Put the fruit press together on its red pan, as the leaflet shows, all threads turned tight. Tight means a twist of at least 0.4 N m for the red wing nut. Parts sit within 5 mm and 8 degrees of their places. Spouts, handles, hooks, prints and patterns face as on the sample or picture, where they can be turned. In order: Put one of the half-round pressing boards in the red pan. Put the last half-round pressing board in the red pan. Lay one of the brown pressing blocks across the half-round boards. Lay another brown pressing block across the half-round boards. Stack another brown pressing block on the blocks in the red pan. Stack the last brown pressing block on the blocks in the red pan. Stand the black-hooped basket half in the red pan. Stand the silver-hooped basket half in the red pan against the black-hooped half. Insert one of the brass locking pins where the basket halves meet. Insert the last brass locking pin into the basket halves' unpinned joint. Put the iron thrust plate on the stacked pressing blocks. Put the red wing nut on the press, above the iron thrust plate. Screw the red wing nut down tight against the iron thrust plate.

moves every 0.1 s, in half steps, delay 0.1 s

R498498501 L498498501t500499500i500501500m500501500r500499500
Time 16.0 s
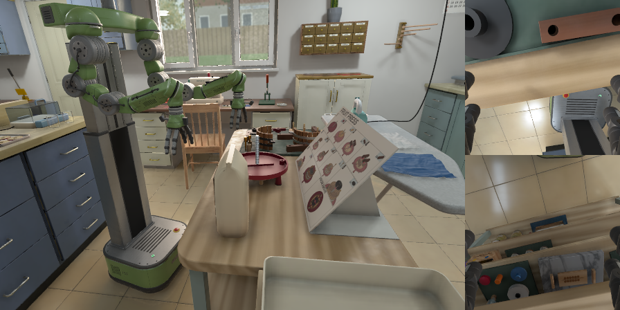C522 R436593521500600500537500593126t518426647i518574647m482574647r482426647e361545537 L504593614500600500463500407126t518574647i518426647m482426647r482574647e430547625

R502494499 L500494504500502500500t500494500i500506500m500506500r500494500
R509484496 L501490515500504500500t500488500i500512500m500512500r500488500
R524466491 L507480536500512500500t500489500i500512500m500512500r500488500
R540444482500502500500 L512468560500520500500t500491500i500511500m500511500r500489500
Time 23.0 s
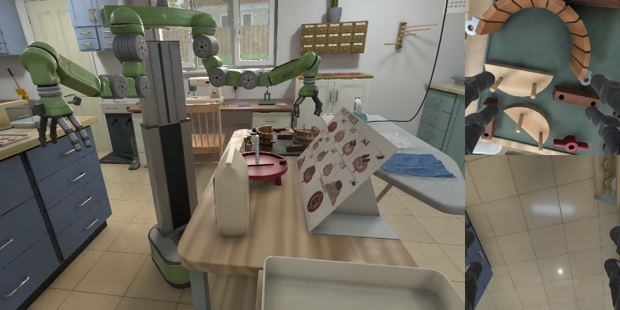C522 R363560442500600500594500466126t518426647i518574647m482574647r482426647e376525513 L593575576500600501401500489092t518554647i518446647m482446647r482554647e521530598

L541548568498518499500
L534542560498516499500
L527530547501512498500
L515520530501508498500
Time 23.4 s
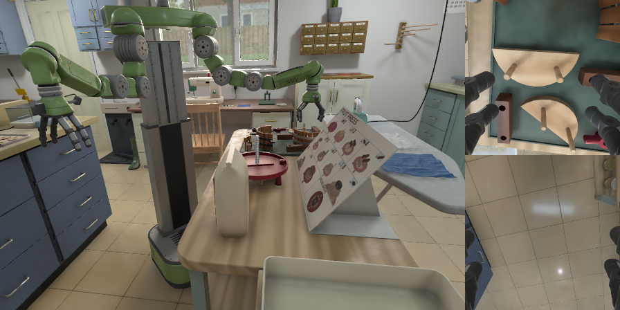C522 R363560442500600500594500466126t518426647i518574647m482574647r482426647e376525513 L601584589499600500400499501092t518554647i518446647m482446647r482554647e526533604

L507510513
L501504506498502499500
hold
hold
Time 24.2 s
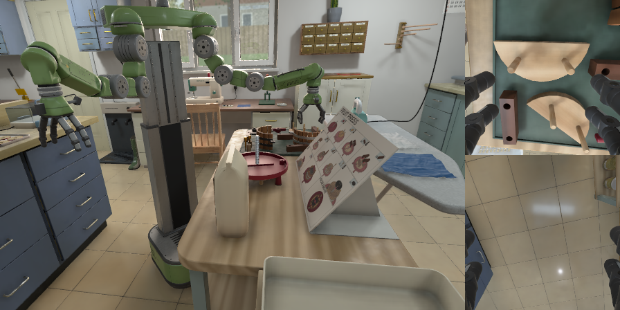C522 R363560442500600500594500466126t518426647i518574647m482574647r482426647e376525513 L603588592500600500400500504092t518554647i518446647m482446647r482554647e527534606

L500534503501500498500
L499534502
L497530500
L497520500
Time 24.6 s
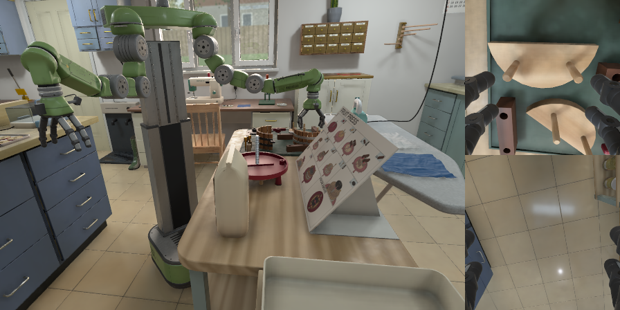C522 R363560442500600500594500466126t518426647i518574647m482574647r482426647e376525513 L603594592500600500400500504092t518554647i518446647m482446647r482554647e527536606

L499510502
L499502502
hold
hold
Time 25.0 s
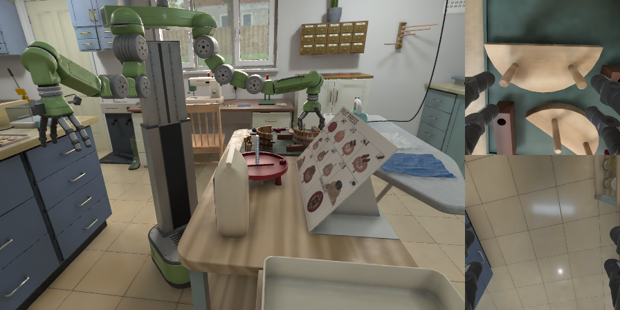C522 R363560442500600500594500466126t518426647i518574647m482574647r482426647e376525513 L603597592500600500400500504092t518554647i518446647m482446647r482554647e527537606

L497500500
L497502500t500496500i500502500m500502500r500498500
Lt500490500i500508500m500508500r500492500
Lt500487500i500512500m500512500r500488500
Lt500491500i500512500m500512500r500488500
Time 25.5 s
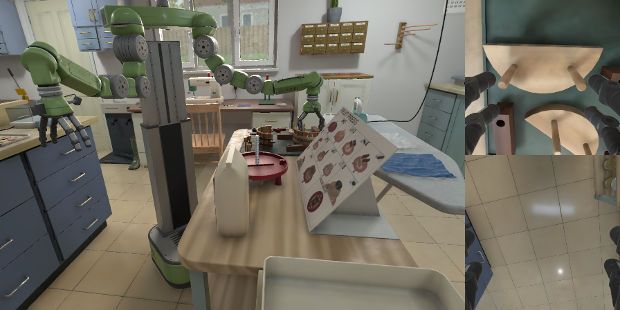C522 R363560442500600500594500466126t518426647i518574647m482574647r482426647e376525513 L603597592500600500400500504086t518550647i518448647m482448647r482552647e526538606

Lt500507500i500500499m500512500r500488500
Li500499500m500512500r500488500
Lm500512500r500488500
Lt500493499i500509500m500505499r500495499
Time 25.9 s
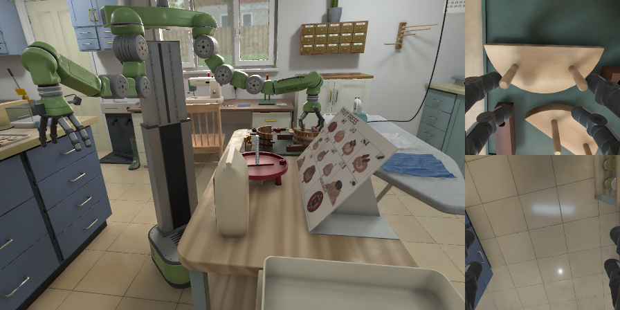C522 R363560442500600500594500466126t518426647i518574647m482574647r482426647e376525513 L603597592500600500400500504082t518551647i518453646m482463647r482537647e527538606

Lt500485499i500518499m500509498r500491498
Lt500493500i500504500m500502500r500498500
Lt500497500i500504500m500504500r500496500
Lt500492500i500512499m500508499r500492499
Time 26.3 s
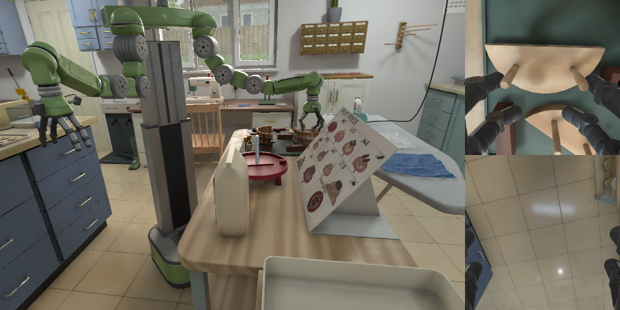C522 R363560442500600500594500466126t518426647i518574647m482574647r482426647e376525513 L603597592500600500400500504076t518548646i518455647m482472646r482528646e526538606

Lt500488499i500520498m500515496r500485496
Lt500487499i500520498
Lt500484499i500522497m500511497r500489497
hold
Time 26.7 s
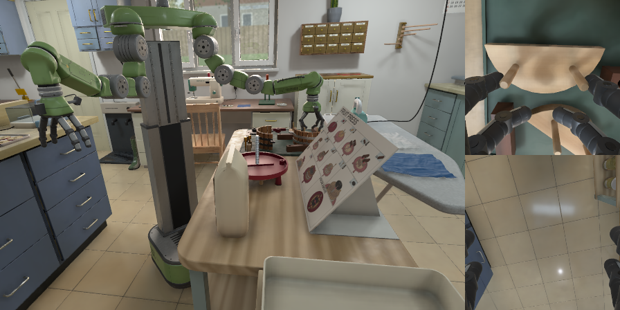C522 R363560442500600500594500466126t518426647i518574647m482574647r482426647e376525513 L603597592501600500400501504075t518547646i518456647m482485643r482515643e526538606

Lt500485499m500503500r500497500
hold
hold
L499490502
L497476500
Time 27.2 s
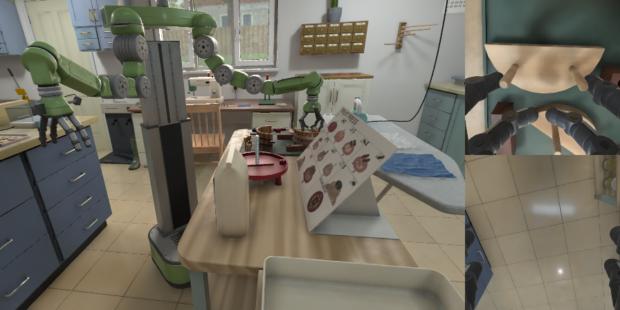C522 R363560442500600500594500466126t518426647i518574647m482574647r482426647e376525513 L603597592500600500400500504075t518546646i518456646m482489642r482511642e526538606

L496450499e504488498
L494426495e507482495
L489406489
L479398478
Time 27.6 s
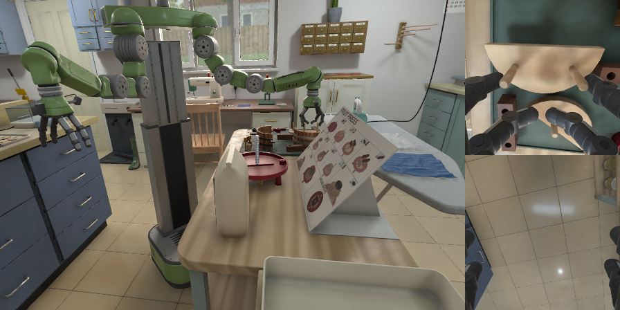C522 R363560442500600500594500466126t518426647i518574647m482574647r482426647e376525513 L603588592501600500400501504075t518546646i518456646m482489642r482511642e527536605

L463402463
L450414448500498503500
L438434433
L428454423500498503500
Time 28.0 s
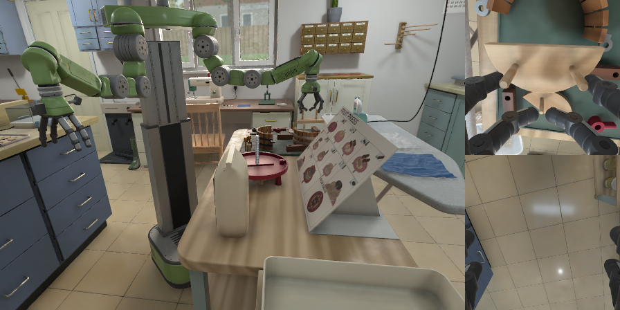C522 R363560442499600500594500466126t518426647i518574647m482574647r482426647e376525513 L596569584501600500400501503075t518546646i518456646m482489642r482511642e524528602

L423478417499498502500
L422494415499498502500
L420504414500498503500
L422510415500496503500
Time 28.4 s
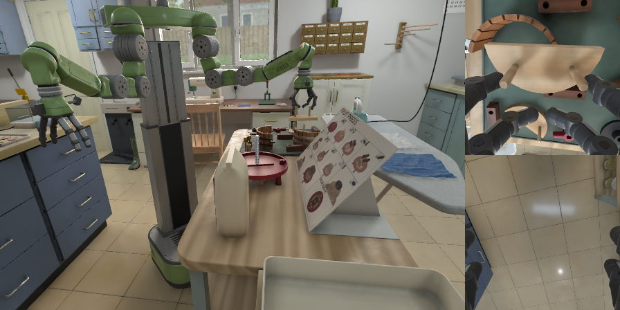C522 R363560442500600500594500466126t518426647i518574647m482574647r482426647e376525513 L582563568501600500400501502075t518546646i518456646m482489642r482511642e513525596

L422512415
L423512417499498502500
L423510417
L422512418500498500500
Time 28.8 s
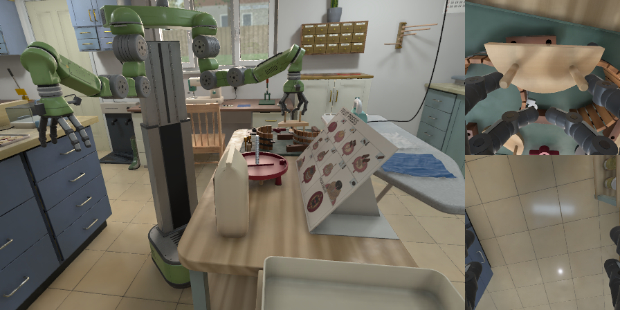C522 R363560442500600500594500466126t518426647i518574647m482574647r482426647e376525513 L566565550501600501400501500075t518546646i518456646m482489642r482511642e504526590

L422512418
L423510417499498502500
L425510418499496502500
L426510419
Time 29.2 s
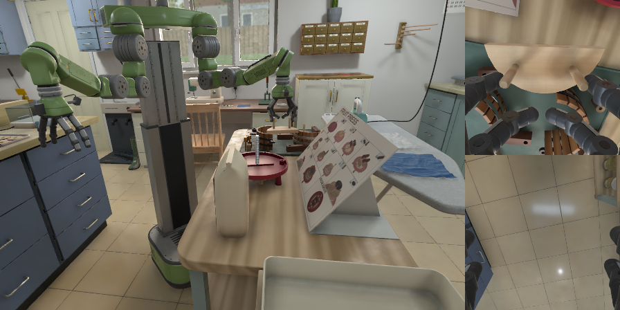C522 R362560442500600500594500466126t518426647i518574647m482574647r482426647e376525513 L550568532501600501400501499075t518546646i518456646m482489642r482511642e496526584

L425512418497498500500
L426514419497498500500
L428516423
L433516427e481490460
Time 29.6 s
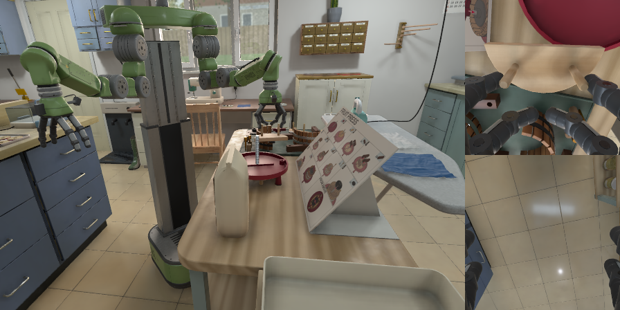C522 R362560442500600500594500466126t518426647i518574647m482574647r482426647e376525513 L534571515501600501400501496075t518546646i518456646m482489642r482511642e491524577

L440518437498498499500
L451520449
L464524464499498502500
L476522476
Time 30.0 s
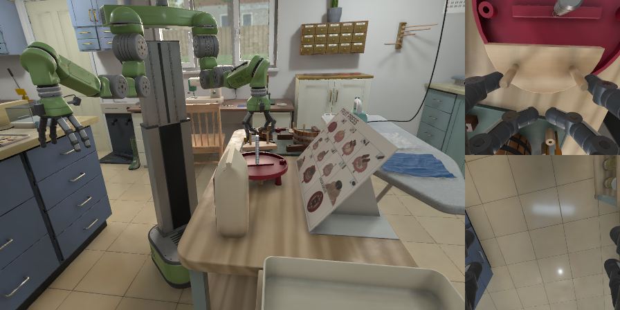C522 R362561442500600500594500466126t518426647i518574647m482574647r482426647e376525513 L522575501501600501400501495075t518546646i518456646m482489642r482511642e487523569

L489518489
L497512498
L500502503
hold
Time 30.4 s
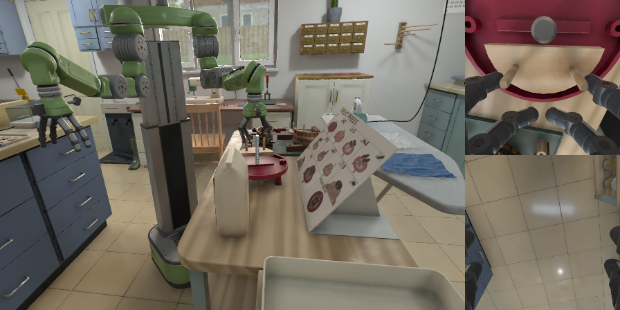C522 R363560442500600500594500466126t518426647i518574647m482574647r482426647e376525513 L518579497500600501400500495075t518546646i518456646m482489642r482511642e486524567

L499498504498500499500
hold
hold
hold
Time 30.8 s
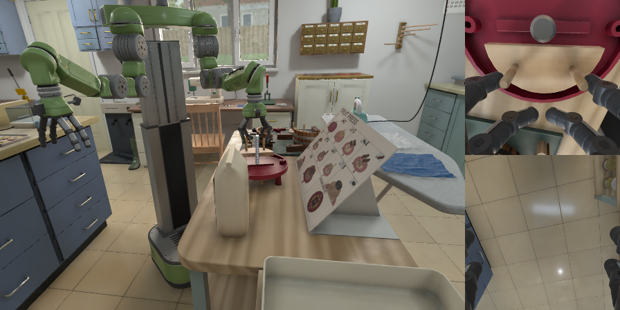C522 R362560442500600500594500466126t518426647i518574647m482574647r482426647e376525513 L518579497501600500400501495075t518546646i518456646m482489642r482511642e486525567

hold
L502498504
L503498505
hold
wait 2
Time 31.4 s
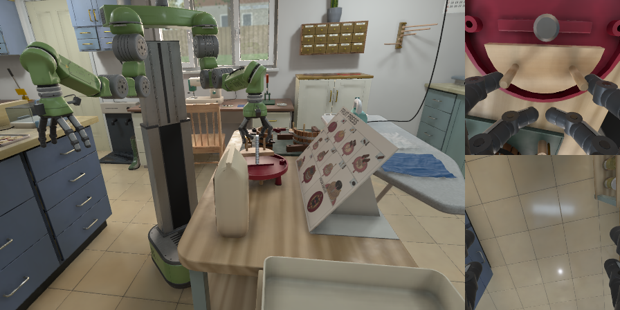C522 R362560442500600500594500466126t518426647i518574647m482574647r482426647e376525513 L519579497501600500400501495075t518546646i518456646m482489642r482511642e486525567

L500504500
L501508496
L502516491
L501520488500498500500
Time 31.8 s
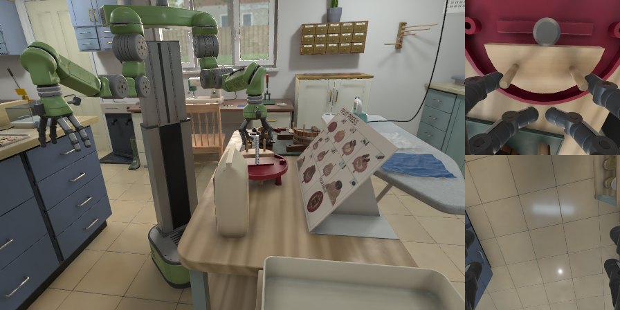C522 R362560442500600500594500466126t518426647i518574647m482574647r482426647e376525513 L519581496501600500400501495075t518546646i518456646m482489642r482511642e486525567

L501524493
L502520497
L502516501
L500508503
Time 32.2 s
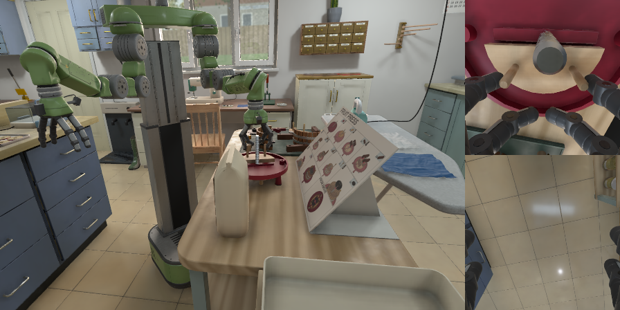C522 R362560441500600500594500466126t518426647i518574647m482574647r482426647e376525513 L519585494501600501400501494075t518546646i518456646m482489642r482511642e487526564

L499504504
L499502504
hold
hold
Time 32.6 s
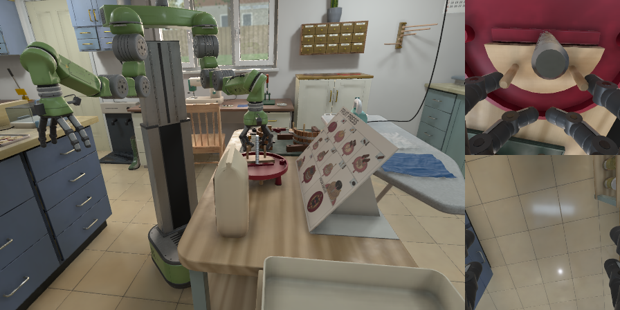C522 R362560442500600500594500466126t518426647i518574647m482574647r482426647e376525513 L519587494501600501400501494075t518546646i518456646m482489642r482511642e487527565

hold
Lt500493500i500511499
Lt500500501i500500501
Lt500501500i500499500m500499500r500501500
Lt500501500i500499500m500498500r500502500
L500500503t500502499i500499499m500497500r500503500
Lt500503500i500498500m500496501r500504501
Lt500508500i500492500m500484503r500516503
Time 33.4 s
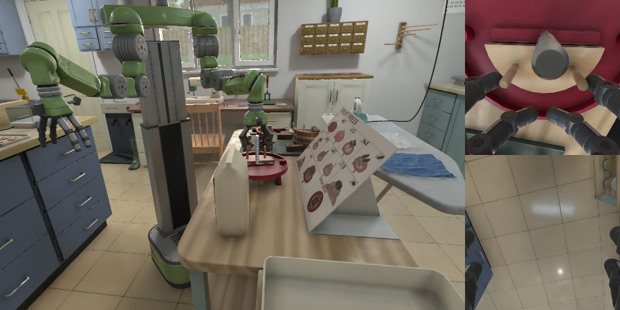C522 R362560442500600500594500466126t518426647i518574647m482574647r482426647e376525513 L519587494501600501400501494079t518549647i518453647m482487642r482513642e487527565

Lt500512500i500487500m500471503r500529503
Lt500509500i500490500m500467503r500533503
Lt500503500i500496500m500474501r500526501
Lt500498500i500501500
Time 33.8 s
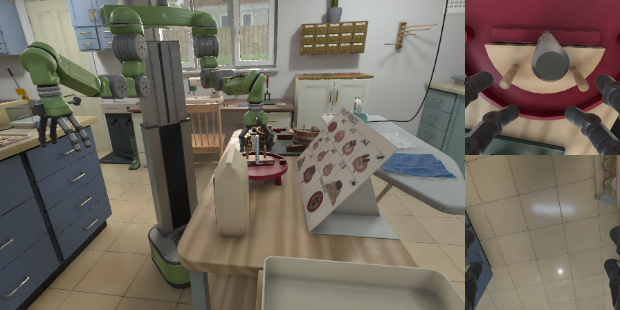C522 R362560442500600500594500466126t518426647i518574647m482574647r482426647e376525513 L519587494501600501400501494101t518560647i518443647m482463646r482537646e487527564

Lt500496500i500503500m500493500r500507500
Lt500495500i500504500
Lt500495500i500504500
Lt500496500
hold
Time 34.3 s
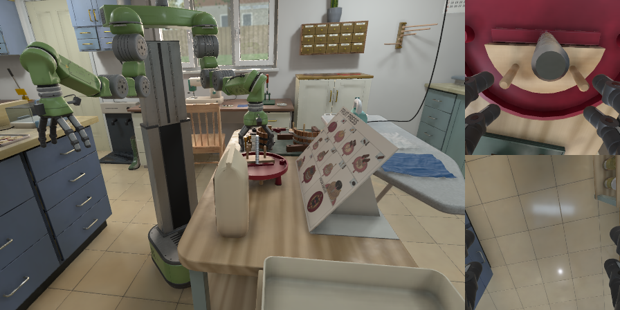C522 R362560442500600500594500466126t518426647i518574647m482574647r482426647e376525513 L519587494501600501400501494090t518553647i518447647m482447647r482553647e487527564

hold
L501488506500504500500
L504476508500508500500
L509466517500518500500
L515464527502526501500
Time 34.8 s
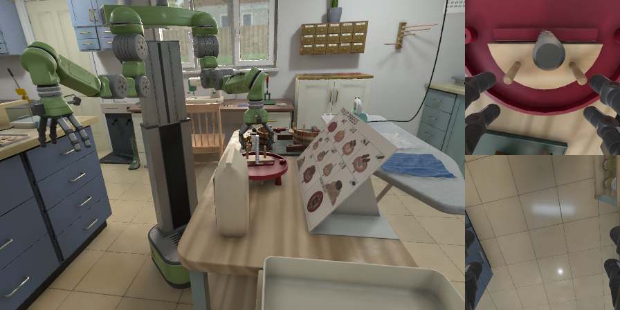C522 R362560442500600500594500466126t518426647i518574647m482574647r482426647e376525513 L520584495501600501400501498090t518553647i518447647m482447647r482553647e487526565

L520468536502534501500
L523476541502538501500t500502500i500498500m500498500r500502500
L524484544503538500500
L524490544503538500500m500498500r500502500
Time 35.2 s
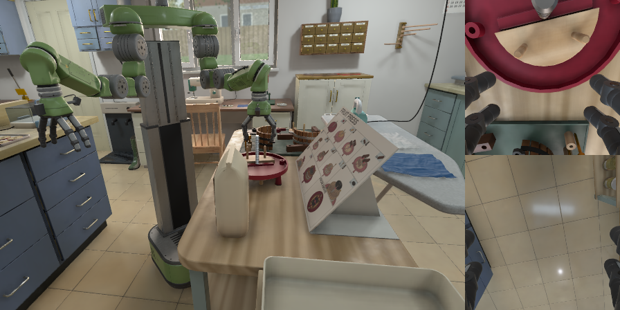C522 R362560442500600500594500466126t518426647i518574647m482574647r482426647e376525513 L524578502501600501403500523091t518554647i518446647m482447647r482553647e488525569

L525492543503538500500
L525494543503538500500e504516521
L524496544501538498500e504518521
L524500544503540500500e503518522
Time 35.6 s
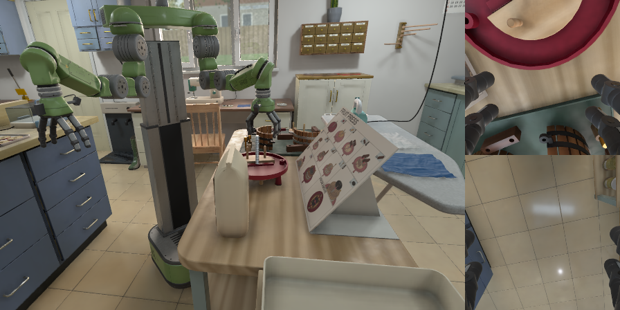C522 R362560442500600500594500466126t518426647i518574647m482574647r482426647e376525513 L529577510502600502412501548093t518555647i518445647m482446647r482554647e489527574

Re500498497 L524498544503540500500e505516519
L525500543503538500500
L525502543501538498500
L525502543501538498500
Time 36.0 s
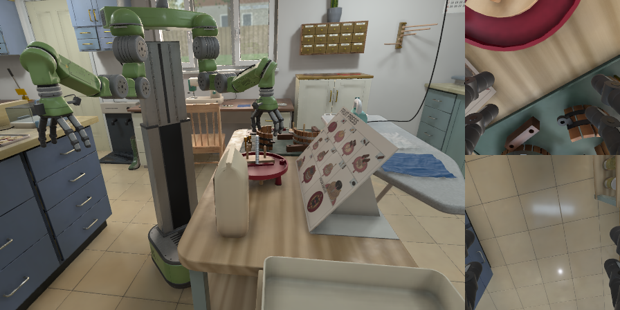C522 R362560442500600500594500466126t518426647i518574647m482574647r482426647e376525513 L534577518503600503429500571093t518555647i518445647m482446647r482554647e489531579

L524504544501538498500
L522502543501538498500
L524504544501538498500
L524504544501538498500
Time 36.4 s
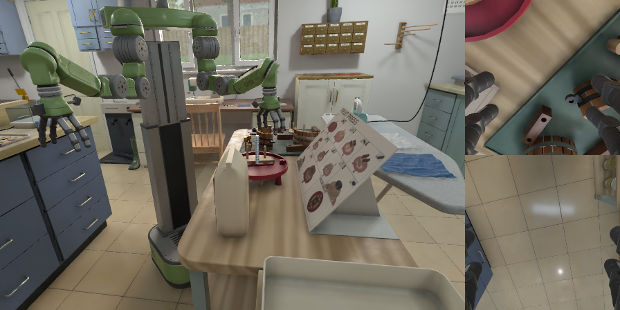C522 R362560442500600500594500466126t518426647i518574647m482574647r482426647e376525513 L539577527505600502452501588093t518555647i518445647m482446647r482554647e489535584

L524504544501538498500
L525502543501538498500
L525504543501540498500
L525504543501540498500
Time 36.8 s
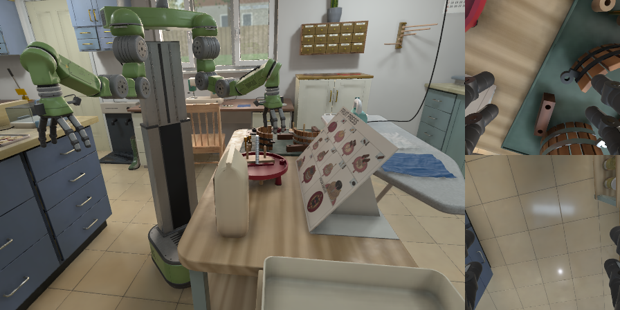C522 R362560442500600500594500466126t518426647i518574647m482574647r482426647e376525513 L544578535507600501478501597093t518555647i518445647m482446647r482554647e489539588

L524504544501538498500
L524504544501538498500
L524504544501538498500
L522504543500538497500
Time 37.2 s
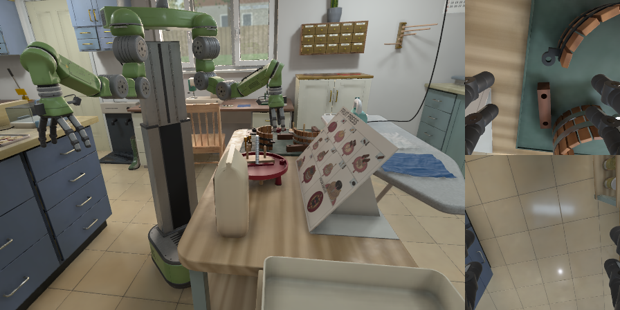C522 R362560442500600500594500466126t518426647i518574647m482574647r482426647e376525513 L549579544508600499506500600093t518555647i518445647m482446647r482554647e490542592

L525502543498538499500
L525502543498540499500
L524504544501540498500e505502517
L524504544501538498500
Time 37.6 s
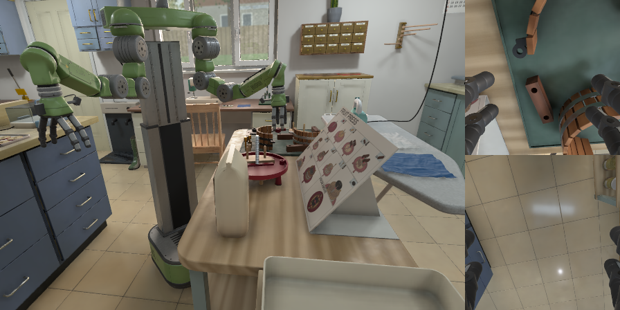C522 R363560442500600500594500466126t518426647i518574647m482574647r482426647e376525513 L555580553508600496537500593093t518555647i518445647m482446647r482554647e491546597

L524504544500538497500
L522504543498538499500
L523502541498538499500
L525502543500538497500
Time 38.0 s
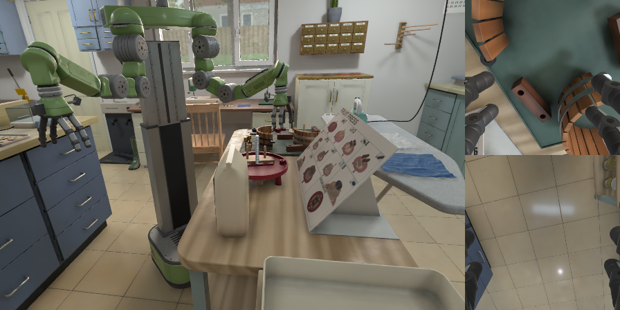C522 R363560442500600500594500466126t518426647i518574647m482574647r482426647e376525513 L559581561508600494558501582093t518555647i518445647m482446647r482554647e492547600

L524502544500540497500
L524504544498540499500
L525504543498538499500
L525504543498538499500e517500511
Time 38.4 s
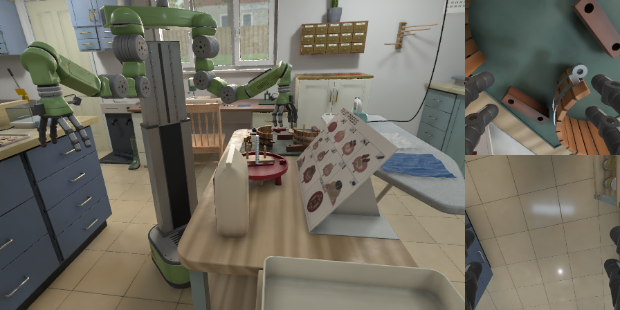C522 R363560442500600500594500466126t518426647i518574647m482574647r482426647e376525513 L564582569507599491578501562093t518555647i518445647m482446647r482554647e494549603

L524502544498538499500e516496512
L524502544498538499500
L522504543500538497500
L523504541500540497500
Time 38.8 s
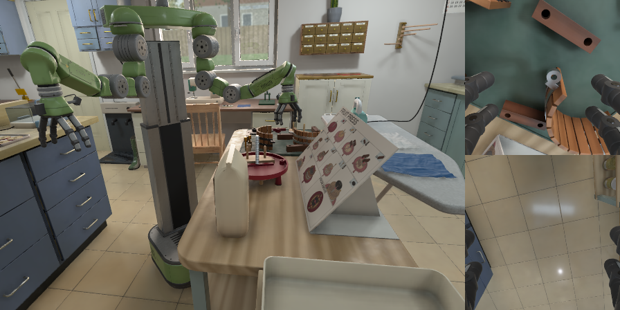C522 R363560442500600500594500466126t518426647i518574647m482574647r482426647e376525513 L569583577504599488592501539093t518555647i518445647m482446647r482554647e497549606

Re501502498 L523502541498540499500e521490512
L525502543498538499500
L525502543498538499500
L524504544498538499500
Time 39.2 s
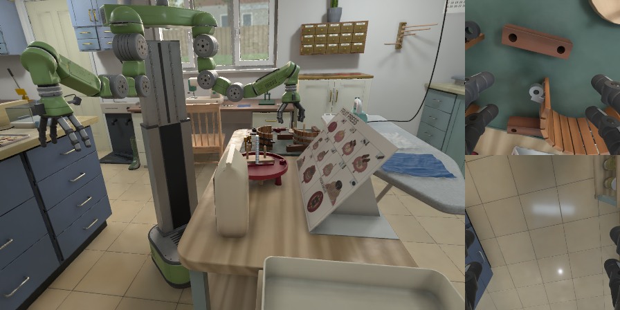C522 R363560442500600500594500466126t518426647i518574647m482574647r482426647e376525513 L574584586501599486599500511093t518555647i518445647m482446647r482554647e502547609

L523502541500538500500
L522504543500538500500
L523502541498538499500
L522504543497538500500
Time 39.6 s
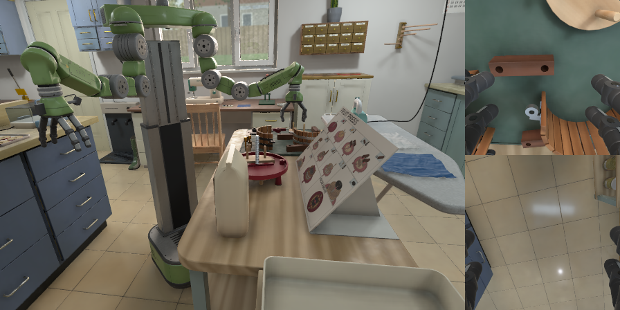C522 R363560442500600500594500466126t518426647i518574647m482574647r482426647e376525513 L579585594497599485599500483093t518555647i518445647m482446647r482554647e507546611

L523502541497538500500
L525502543500538500500
L523502541498538499500
L522502540498538499500
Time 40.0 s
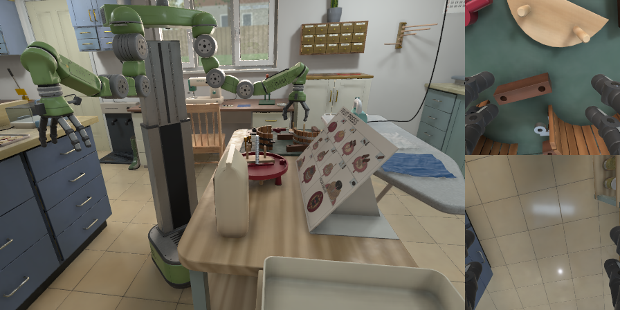C522 R363560442500600500594500466126t518426647i518574647m482574647r482426647e376525513 L584585603493599486590501457093t518555647i518445647m482446647r482554647e514545615

L520502536500534500500
L518500532500528500500
L511502524500522500500
L508500519498518499500
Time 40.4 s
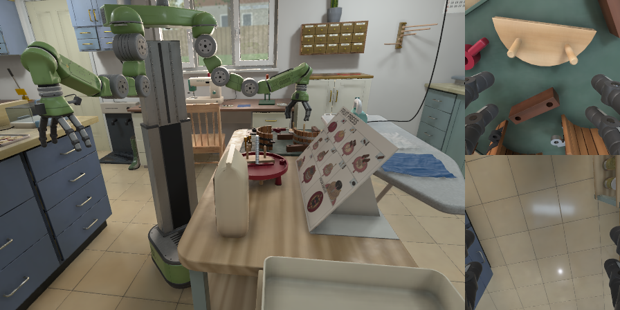C522 R363560442500600500594500466126t518426647i518574647m482574647r482426647e376525513 L589586610489598487578500437093t518555647i518445647m482446647r482554647e520542617

L503498512
L502498507500506500500
hold
hold
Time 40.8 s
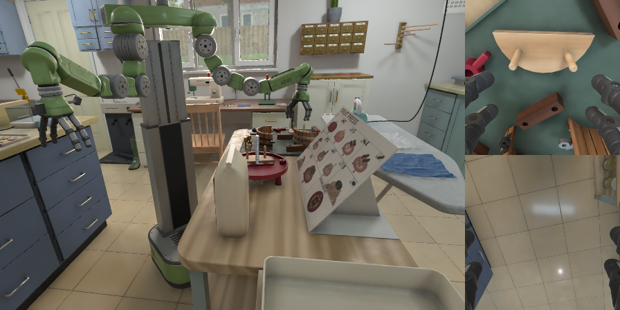C522 R363560442500600500594500466126t518426647i518574647m482574647r482426647e376525513 L590586612488598487573500432093t518555647i518445647m482446647r482554647e522541618

hold
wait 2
L496498499
L494498498
hold
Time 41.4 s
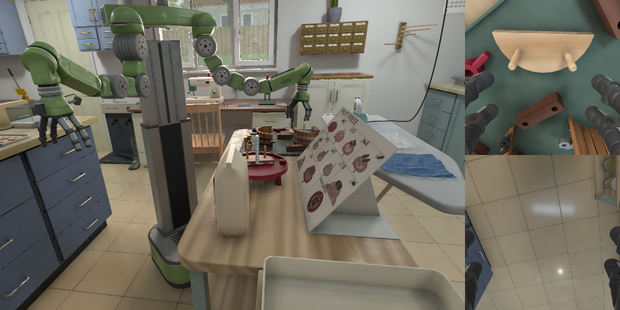C522 R363560442500600500594500466126t518426647i518574647m482574647r482426647e376525513 L590586611488598487573500432093t518555647i518445647m482446647r482554647e522542618

hold
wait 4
L498510503
L498526503
L499538502e497530500
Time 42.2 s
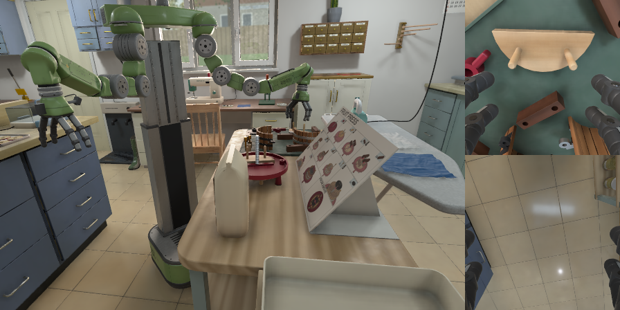C522 R363560442500600500594500466126t518426647i518574647m482574647r482426647e376525513 L589587611488598487573500432093t518555647i518445647m482446647r482554647e522542618

L499542502
L499534502
L499518502
hold
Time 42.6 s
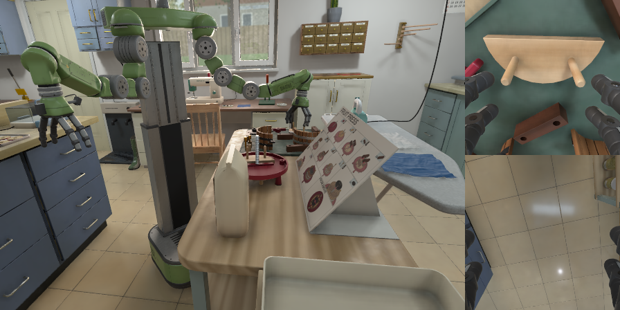C522 R363560442500600500594500466126t518426647i518574647m482574647r482426647e376525513 L590595611488598487573501432093t518555647i518445647m482446647r482554647e521547618

hold
L497498500
hold
Lt500496500i500503500m500502500r500498500
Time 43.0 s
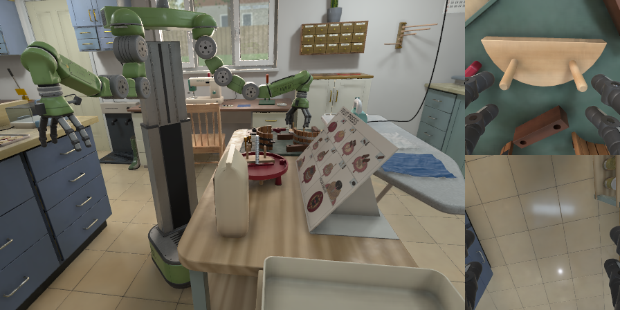C522 R363560442500600500594500466126t518426647i518574647m482574647r482426647e376525513 L589596611488598487573500432093t518555647i518445647m482446647r482554647e521548618

Lt500490500i500508500m500508500r500492500
Lt500487500i500512500m500512500r500488500
Lt500491500i500512500m500512500r500488500
Lt500499500i500501500m500512500r500488500
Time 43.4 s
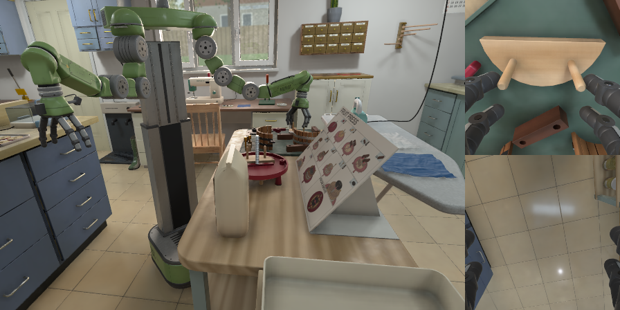C522 R363560442500600500594500466126t518426647i518574647m482574647r482426647e376525513 L589596611488598487573500432077t518546647i518452647m482454647r482546647e521548618

Lt500507500i500499500m500512500r500488500
Lt500507500m500512500r500488500
Lt500498500i500508500m500503499r500497499
Lt500487500i500518499m500510498r500490498
